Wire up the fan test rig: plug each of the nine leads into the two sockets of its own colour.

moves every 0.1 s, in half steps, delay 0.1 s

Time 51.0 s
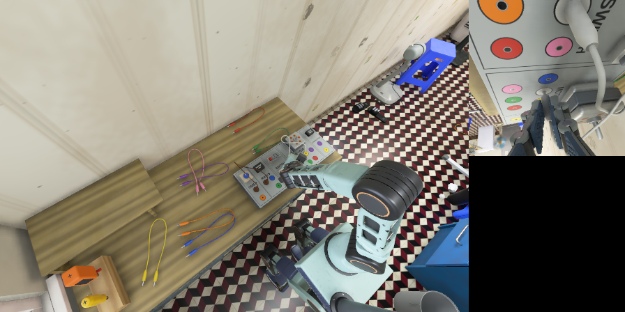C562 R587718371543564564417500555011e579597288

R494518496
R494522496
R494526496
R494528496
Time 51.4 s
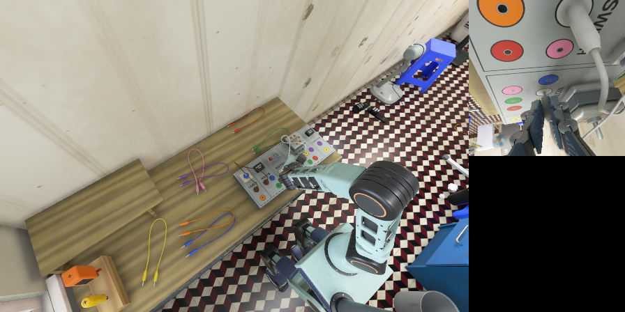C562 R587719371543563565417500555011e577597289

R494530496
R494530496
R494524498
R494520496
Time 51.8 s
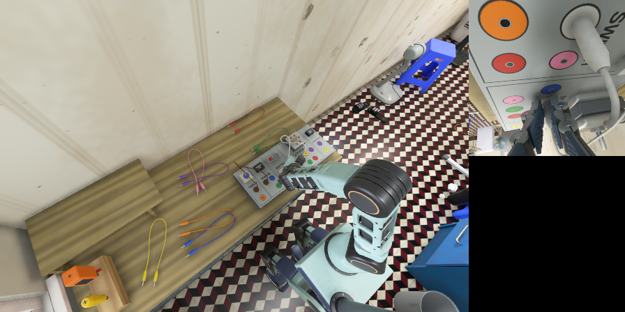C562 R587722370542564564416500555011e576599290

R494524496
R494530496
R498502502500500500500
hold
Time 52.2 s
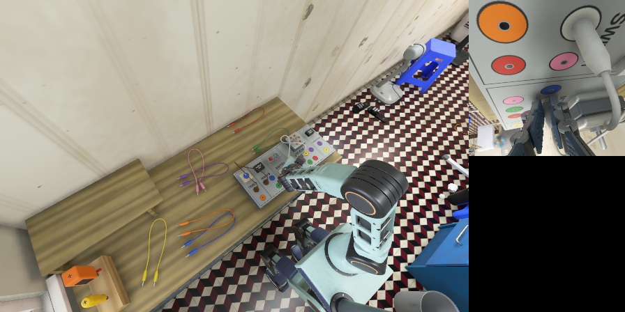C562 R587722370543563565417500555011e574599290

hold
hold
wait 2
R500500500500500500500
hold
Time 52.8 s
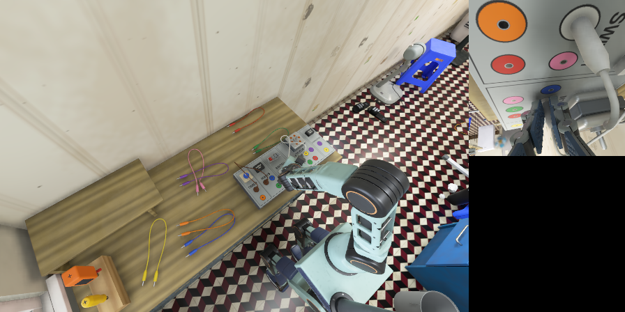C562 R587722371543563564417500555011e575599290

hold
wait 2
R500500500500500500510
R500500500500500500506
hold
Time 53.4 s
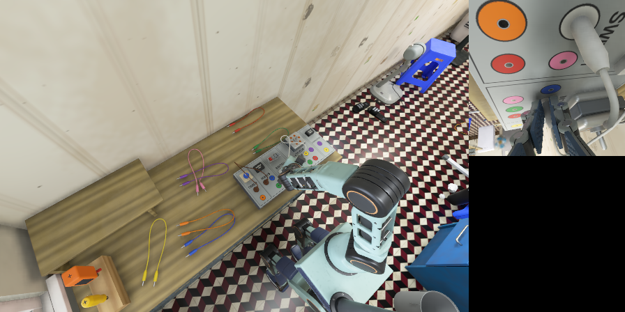C562 R587722371543564564417500555013e575599290

hold
R500496500
R500484502
R500474502
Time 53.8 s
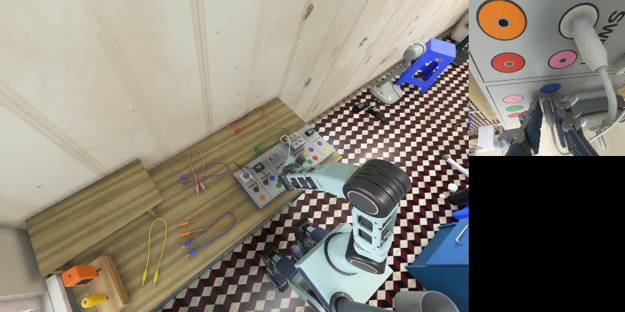C562 R587722370543564564417500555017e575599290

R500472502
R500470502
R500470500
R500476500
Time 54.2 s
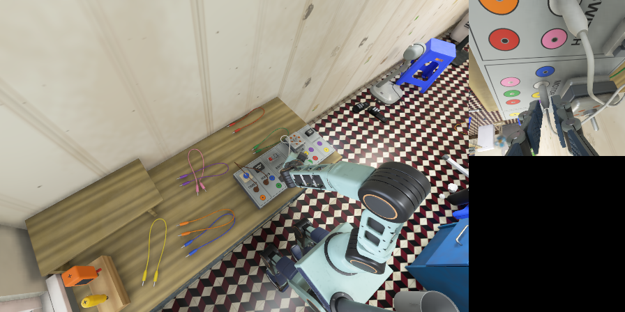C562 R587715371543564564417500555017e581595287

R500488500
hold
hold
R500500500500500500483
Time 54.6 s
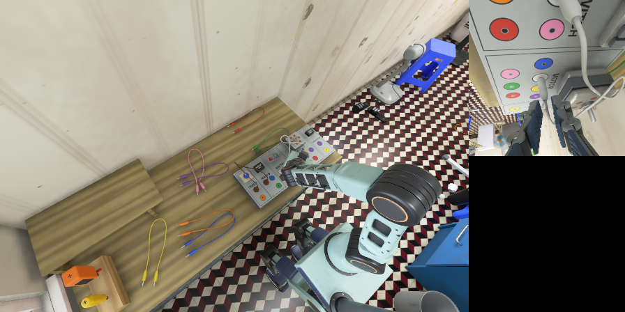C562 R587712371543564564417500555017e584594285

hold
hold
hold
R500502500
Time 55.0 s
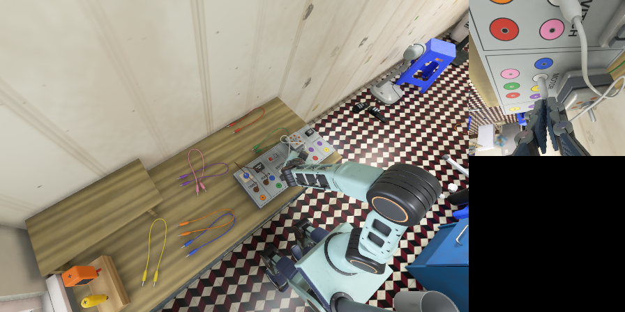C562 R587712371543564564417500555003e584594285

R500506500
R500510500
R500512500
R498516500
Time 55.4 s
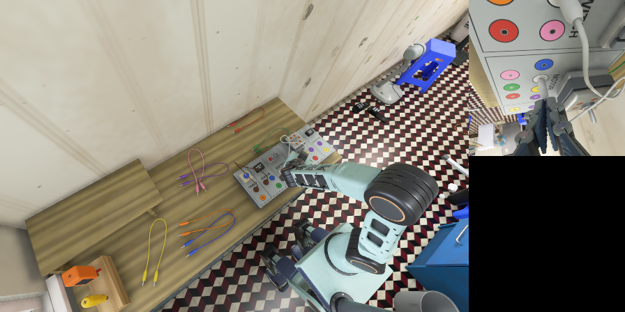C562 R587713371543563565417499556002e583594286

R498518500
R500518500
R500520500498500500500
R502522498
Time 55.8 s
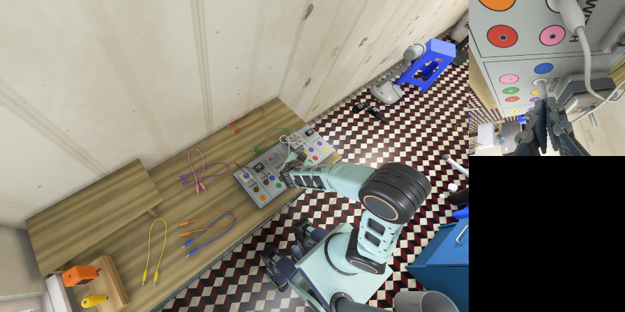C562 R587714371543562565417499555002e581595287

R502526498
R506528498
R508526500
R510524500
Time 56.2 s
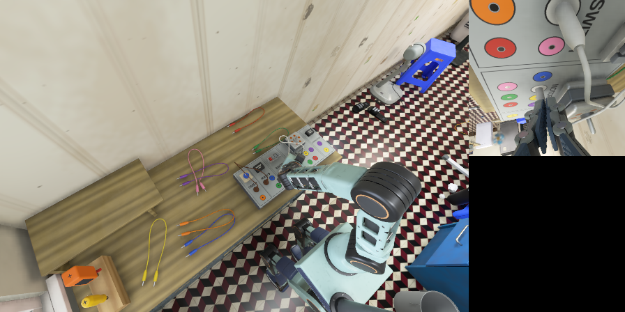C562 R585717371543562566416499555002e578597288

R512526500
R512528500
R512530502
R512532504
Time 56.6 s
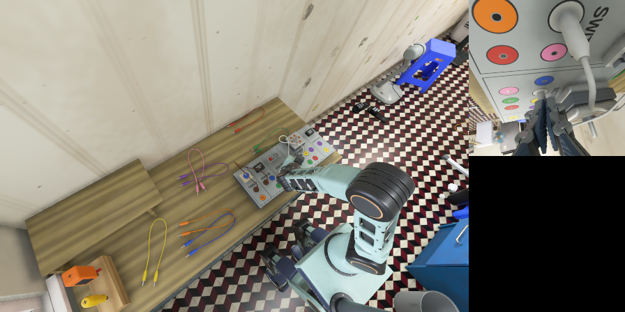C562 R585718371543561566416499555002e576598289

R512532504
R512536504
R512538504
R500502504498500500500
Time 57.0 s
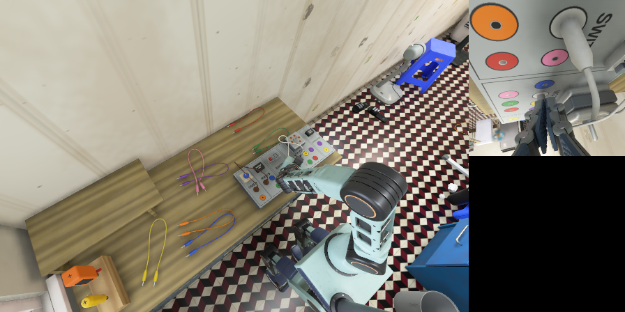C562 R585720371544559568416499555002e574599289

hold
hold
hold
hold
hold
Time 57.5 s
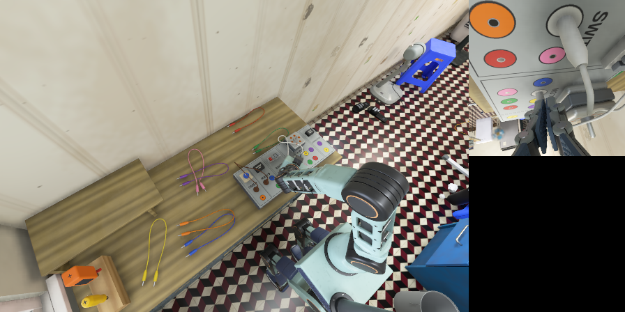C562 R585719371544559568416500555002e574599289

R500502502500500500500
hold
hold
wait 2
R500500500500500500500
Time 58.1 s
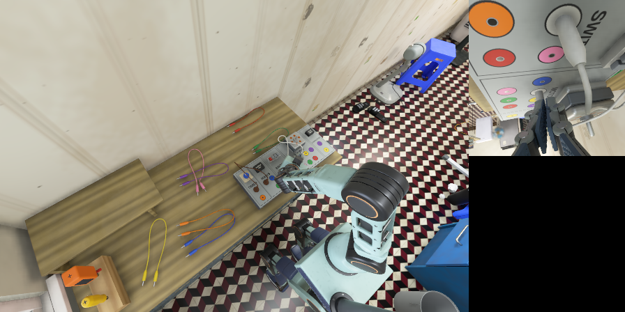C562 R585718371544558568416500555002e574599288

hold
hold
R500504502
R500500500
hold
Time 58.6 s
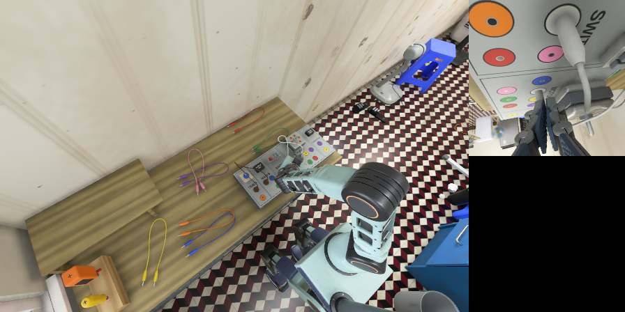C562 R584718371545558568416500555002e574599288

hold
hold
R500502502500500500518
hold
hold
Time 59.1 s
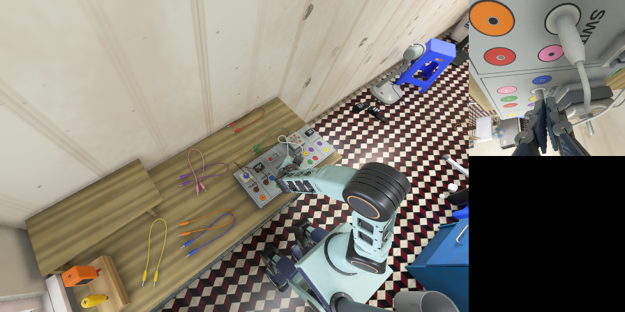C562 R584718370545558568416500555002e574599288

hold
R502500500
R494488486496500504500
R483468470494500504500
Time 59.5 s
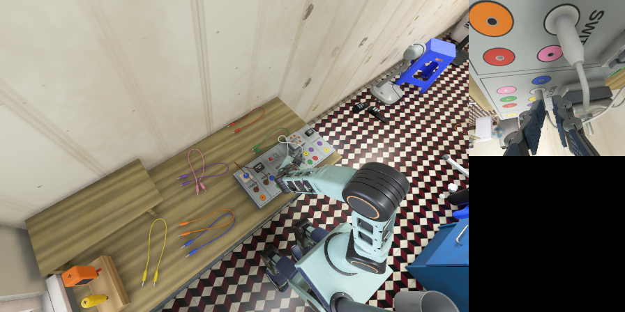C562 R584717371544558568416500555019e574598288

R471438463490504510500
R459416461483506520500
R455412465473510529500
R453424469467510531500
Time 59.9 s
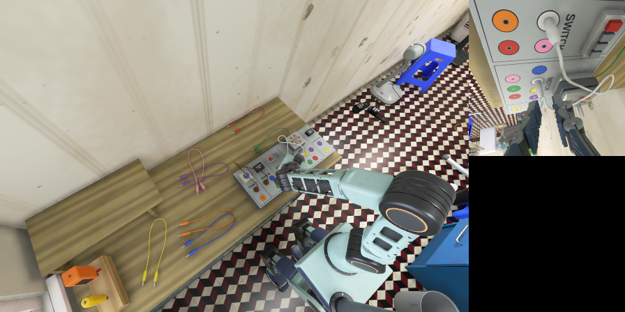C562 R578705363540567562418497557020e591591279

R437440468461510535500
R425456460457512537500
R413470456453512539500
R405480453451514541500
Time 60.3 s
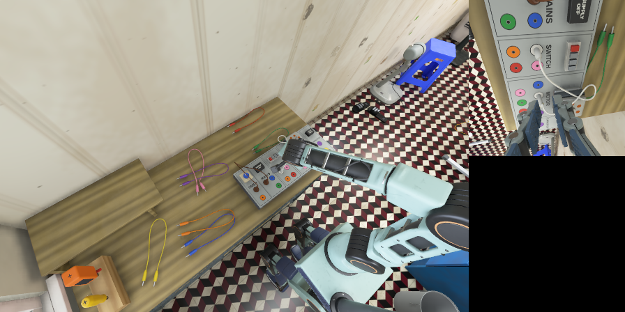C562 R565691355524590537424493564020e605588274

R399490449459514535500
R394496445469514527500
R390500439480516517500
R394500439490516508500
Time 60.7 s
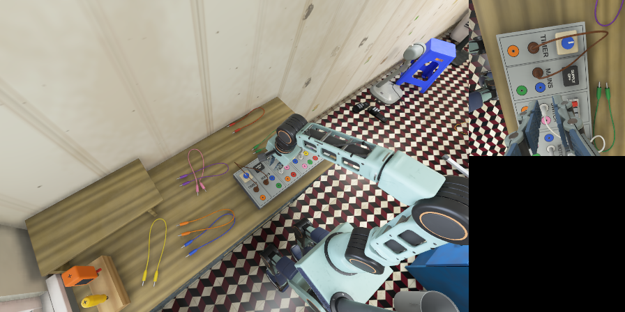C562 R544688343502600507432496574020e599589278

R394500437494516508500
R396502439494516514500
R396502439491516524500
R396502439487516532500
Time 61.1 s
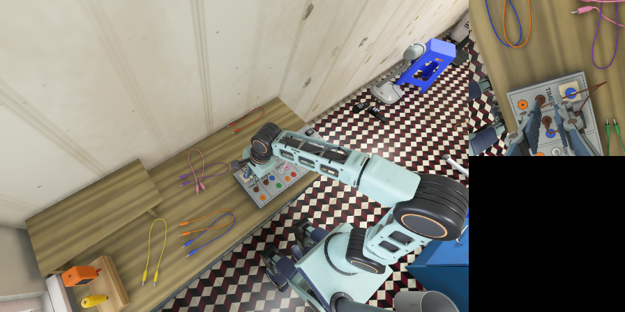C562 R520688329495600501442496582020e592591279

R396508437483516538500
R398518439479514543500
R404532443479514545500
R417544450481514543500
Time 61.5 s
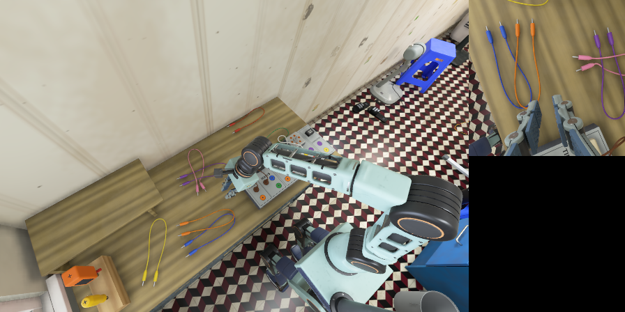C562 R498690315469594490454494588020e589591279

R429560456481512539500
R443574468483510532500
R451588475483510528500
R459594479485512524500
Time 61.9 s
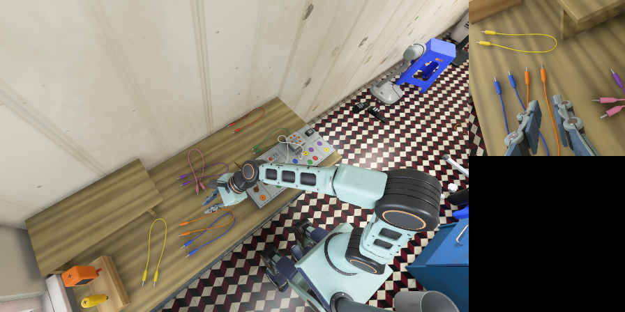C562 R481703305443580482464495593020e584594284

R470586487488510516500
R482566493494506510500
R490538496
R498516500
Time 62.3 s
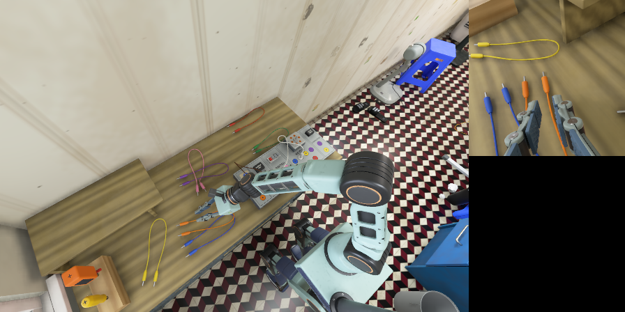C562 R474720301432570479470500595020e573602297

hold
hold
R482510495
R462522489500502500500
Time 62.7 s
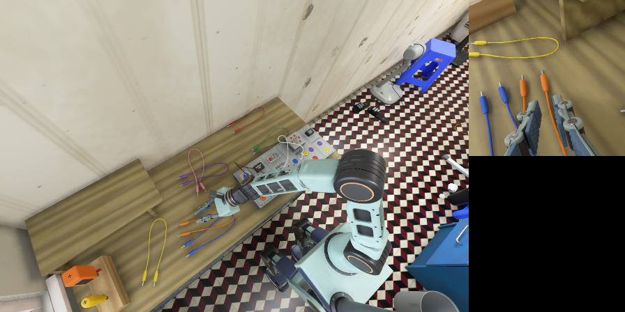C562 R474722301432570479470500596020e572603298

R452528485
R456526487500502500500
R464526489
R472526493
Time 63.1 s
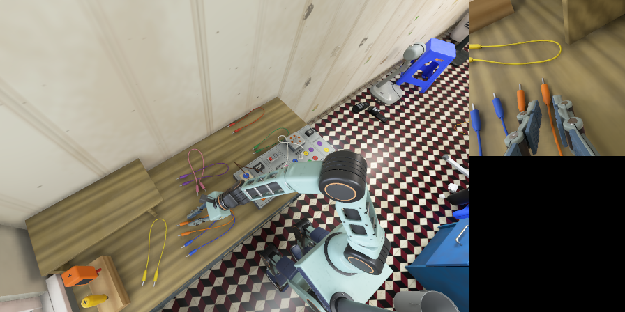C562 R465728298432570480471500596020e565608300

R482522495
R490518498
hold
hold
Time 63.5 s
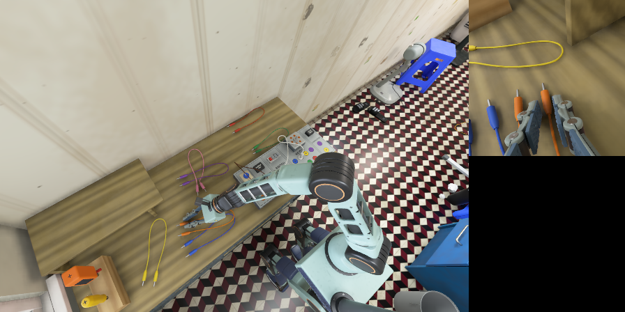C562 R461731297431569480472500596020e560612301

R494518500
Re499512518
Re507516538
Re509520544
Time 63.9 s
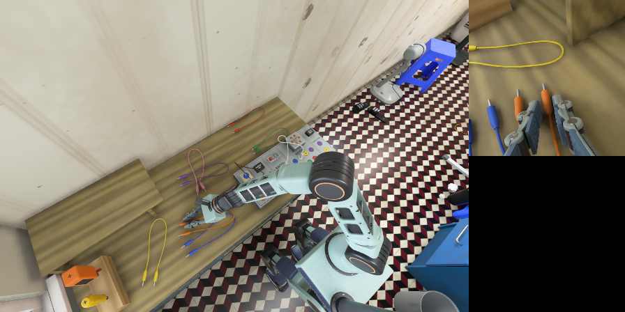C562 R461731296431569479471500596020e561612303

Re509522544
Re509522542
R494520502e505522536
Re503522532
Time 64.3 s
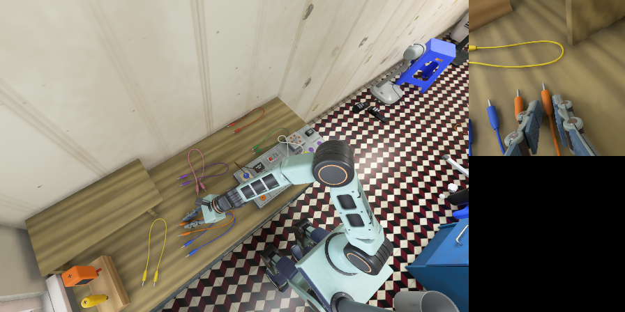C562 R461731296431569480472500596020e566615313

R494520502500502498490e499518520
R494518502500502498490
R494518500502500498490
R494518506502500498487
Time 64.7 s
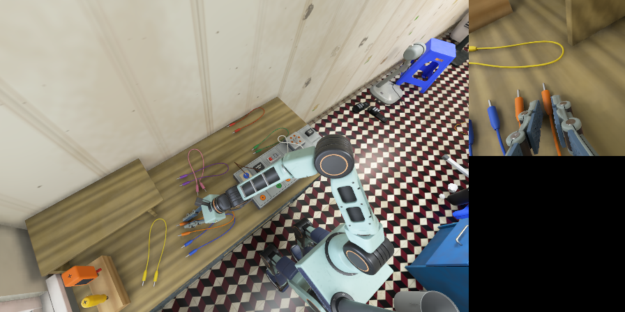C562 R461731296431569479472501596013e568618318

R494518506
hold
hold
hold
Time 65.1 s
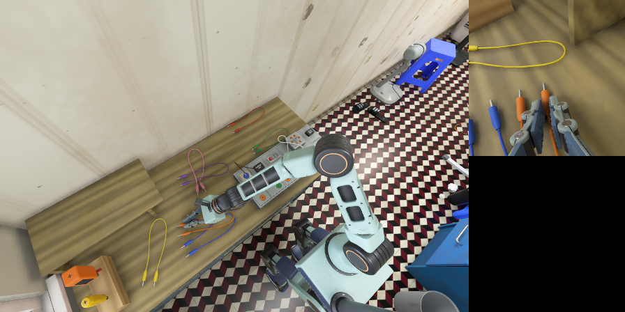C562 R461731296431569479471501596010e568619319

R498502512
R507474520
R521446533504500498500e578510562
R537420547506498498500
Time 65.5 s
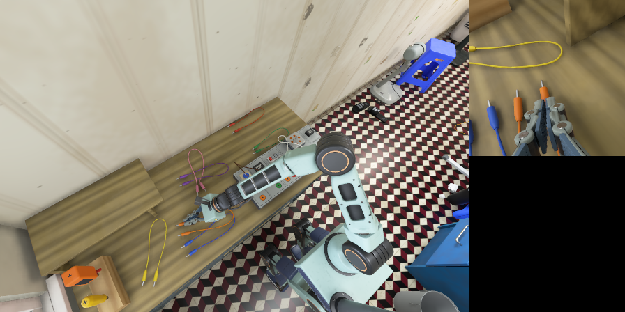C562 R461729298431570480472501596002e572619322

R548412559516496492500
R548408563530490485500
R548410559537486481500
R548412561541484477500
